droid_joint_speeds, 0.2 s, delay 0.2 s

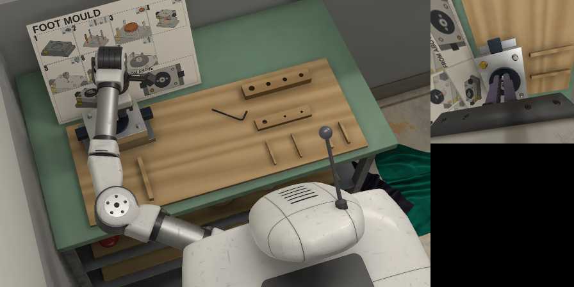R joints -63 100 84 80 81 98 70, 783 220 129, 0 0 -100, -100 -4 0, 8. Torso joints 550. Base. Camera -196 278 1684, 46 -15 -88, -30 -95 1

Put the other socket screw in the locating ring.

[-0.01, -0.03, 0.02, 0.02, 0.02, -0.03, -0.01, 1.00, 0.000, 0.000, 0.000, 0.00]
